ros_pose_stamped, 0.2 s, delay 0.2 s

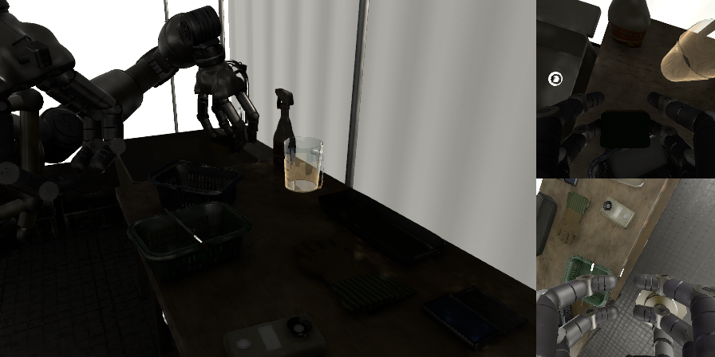R 499 31 269, 25 24 -94, -14 -95 -28, 25, tips 29 -25 210, 29 25 211, -29 25 211, -29 -25 211. L 386 683 152, 11 26 -96, 94 -35 1, 78, tips 29 52 234, 29 -52 234, -29 -52 234, -29 52 235. Camera 988 -354 498, -39 84 -38, 91 42 0
right_pose: {position: {x: 0.4987, y: 0.0310, z: 0.2686}, orientation: {x: -0.981, y: 0.088, z: -0.114, w: 0.131}}
right_gripper: {position: 0.0246}
right_thumb: {thumb_x: 0.0295, thumb_y: -0.0253, thumb_z: 0.2100}
right_index: {index_x: 0.0295, index_y: 0.0249, index_z: 0.2106}
right_middle: {middle_x: -0.0295, middle_y: 0.0251, middle_z: 0.2106}
right_ring: {ring_x: -0.0295, ring_y: -0.0251, ring_z: 0.2108}
left_pose: {position: {x: 0.3859, y: 0.6825, z: 0.1515}, orientation: {x: -0.814, y: -0.563, z: -0.122, w: 0.077}}
left_gripper: {position: 0.0784}
left_thumb: {thumb_x: 0.0295, thumb_y: 0.0520, thumb_z: 0.2345}
left_index: {index_x: 0.0295, index_y: -0.0520, index_z: 0.2344}
left_middle: {middle_x: -0.0295, middle_y: -0.0525, middle_z: 0.2343}
left_ring: {ring_x: -0.0295, ring_y: 0.0522, ring_z: 0.2345}

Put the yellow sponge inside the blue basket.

right_pose: {position: {x: 0.4987, y: 0.0297, z: 0.2688}, orientation: {x: -0.981, y: 0.088, z: -0.114, w: 0.133}}
right_thumb: {thumb_x: 0.0295, thumb_y: -0.0259, thumb_z: 0.2099}
right_index: {index_x: 0.0295, index_y: 0.0252, index_z: 0.2108}
right_middle: {middle_x: -0.0295, middle_y: 0.0254, middle_z: 0.2107}
right_ring: {ring_x: -0.0295, ring_y: -0.0250, ring_z: 0.2109}
left_pose: {position: {x: 0.3777, y: 0.6166, z: 0.1540}, orientation: {x: -0.770, y: -0.626, z: -0.097, w: 0.074}}
left_gripper: {position: 0.0789}
left_thumb: {thumb_x: 0.0295, thumb_y: 0.0521, thumb_z: 0.2344}
left_index: {index_x: 0.0295, index_y: -0.0522, index_z: 0.2343}
left_middle: {middle_x: -0.0295, middle_y: -0.0479, middle_z: 0.2340}
left_ring: {ring_x: -0.0295, ring_y: 0.0478, ring_z: 0.2338}
